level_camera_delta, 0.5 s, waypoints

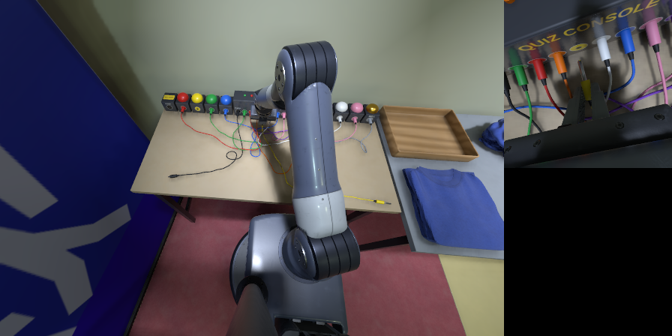R 53 688 619, 2 94 35, 100 1 -9, 12. Base. Head 5 62. Camera 728, 0 88 47, 100 0 0

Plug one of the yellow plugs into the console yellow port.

R503500502500500500488 B500500500
